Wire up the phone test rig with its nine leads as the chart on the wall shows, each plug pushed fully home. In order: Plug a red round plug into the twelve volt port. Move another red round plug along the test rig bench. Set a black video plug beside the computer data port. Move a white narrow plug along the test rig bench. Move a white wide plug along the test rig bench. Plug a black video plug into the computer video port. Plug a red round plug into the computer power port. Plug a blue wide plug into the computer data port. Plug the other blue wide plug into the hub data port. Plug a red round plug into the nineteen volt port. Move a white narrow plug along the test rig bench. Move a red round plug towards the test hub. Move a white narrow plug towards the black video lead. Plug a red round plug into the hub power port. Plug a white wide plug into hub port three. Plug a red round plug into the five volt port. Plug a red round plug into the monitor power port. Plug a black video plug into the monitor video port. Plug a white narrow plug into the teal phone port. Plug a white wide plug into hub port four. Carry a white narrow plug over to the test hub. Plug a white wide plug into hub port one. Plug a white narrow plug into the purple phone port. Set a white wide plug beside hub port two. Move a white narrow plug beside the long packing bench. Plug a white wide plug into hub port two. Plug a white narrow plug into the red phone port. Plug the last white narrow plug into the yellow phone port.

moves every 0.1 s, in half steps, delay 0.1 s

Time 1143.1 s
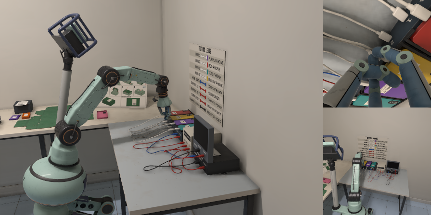C517 R508655696512599503596488525012t500528603i507497643m495497643e429575648

hold
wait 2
R506498499500502497500t500500499i508505501m492505501
Ri508504500m492504500
R504500501501500498500i508505500m492505500
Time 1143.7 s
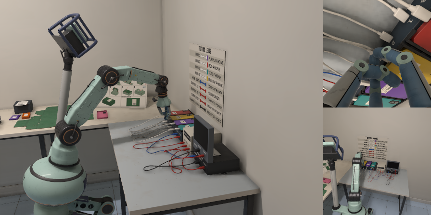C517 R508655696513599503596487525014t500529602i509497643m492498642e429575648

Rt500500501i506507499m492504499
Ri505509499m490506501
Ri510509502m488508503
Rt500499498i513511504m488510504
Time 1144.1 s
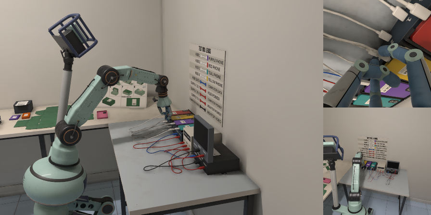C517 R508655696513599504596487525027t500529603i516505641m482505643e429575648

Ri511509504m492509503
Ri506506503
Rm499504501
Ri500502501
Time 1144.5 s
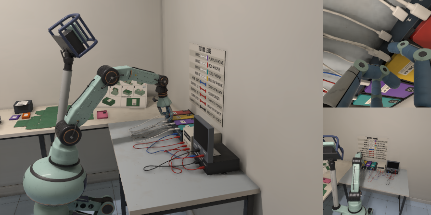C517 R508655696513599504596486525045t500528601i528515646m472515646e429575648

hold
Rt500501501
R492502501t500501502
R482504502
R477502501
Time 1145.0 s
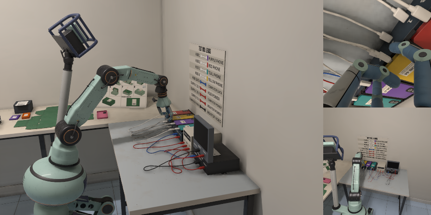C517 R507656696513599504596486525046t500529602i528516647m472516647e428574648

R480502500498500499500
R487502501
hold
hold
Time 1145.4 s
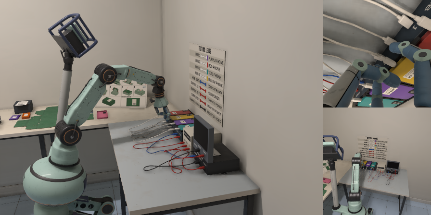C517 R504656696514599503596486525046t500529603i528516647m472516647e426572647

hold
Ri492496502m508496502
Ri491495501m510494501
Ri489494499m511494499
Ri487492497m513492497
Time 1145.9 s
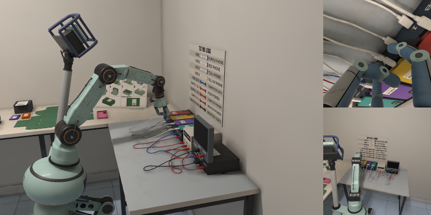C517 R504656696514599503596486525036t500529602i521513648m479512648e426572647

Ri487492497m513492496
Ri488493496m512493496
Ri489493496m511494496
Rm507496497
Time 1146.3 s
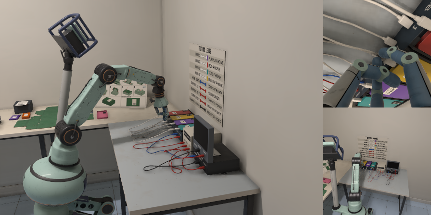C517 R504656696514599503596486525014t500529603i507504644m493504644e426572647

Ri494497497
hold
Rt500499498
hold
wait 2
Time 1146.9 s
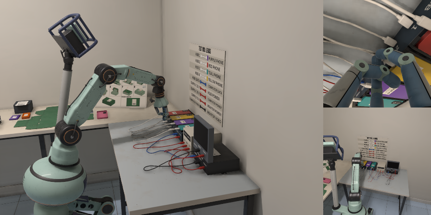C517 R504656696514599503596486525011t500528601i506502644m494502644e426572647

R500500500
R503500500
R508500499t500501501
R511500498t500501502
R511498498
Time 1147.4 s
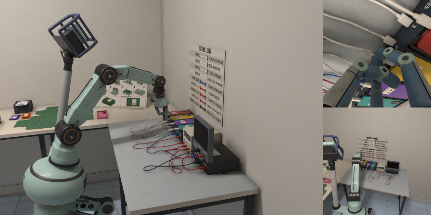C517 R505656696514599503596486525011t500528602i506500644m494500644e427573648

R511498498
R511498498t500499498
R513498499
R513498502
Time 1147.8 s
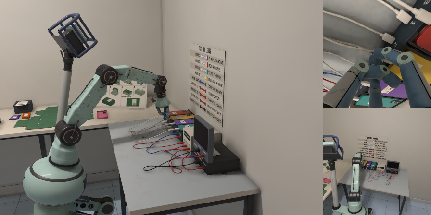C517 R507656695513599503596487525011t500528601i506497643m494497643e428574648

R515500503
R515498503
R513500502t500501501i494505499
R515500503i491508498
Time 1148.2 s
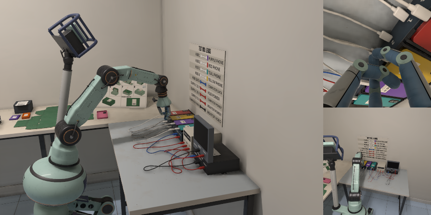C517 R508655696513599503596487525012t500528600i506495642m495495642e429575648

R517500504t500501502i489510498m506507499
R518498503t500500501i489509497
R510500500m509511499
R503500500t500499498m510510499
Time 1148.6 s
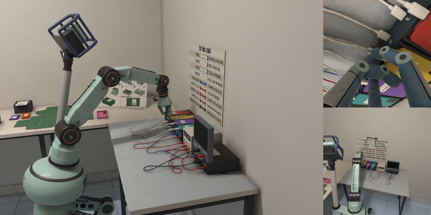C517 R509655696513599503596487525014t500528602i505494641m493494642e430576649

R503502500m512509498
Rm514508496
Ri489508497m515507494
Rm517506493
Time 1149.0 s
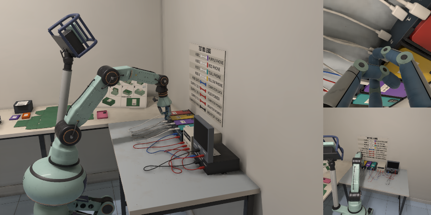C517 R509655696513599503596487525012t500528600i506496642m494496642e429576649

Ri502510502m501508500
Rt500501501i505510500m495510500
Rt500501502m495509500
Ri505510500m495509500
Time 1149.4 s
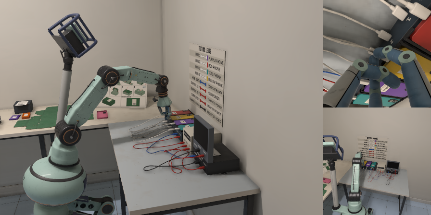C517 R509655696513599503596487525015t500528602i509498640m492498640e429576649

Ri507511502m492511503
Rt500499499i510513505m489512506
Rt500499497i515511506m485513507
R500500500t500499498i507503504m492504504
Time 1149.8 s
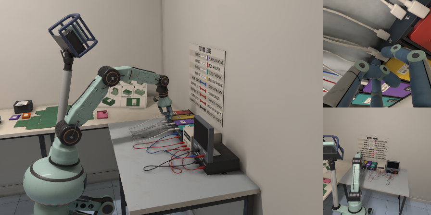C517 R510655696513599503596486525032t500528601i520511644m481509645e430576649

Ri500499502m499500502
Ri495498500m504499500
Rt500501501i496499500
hold
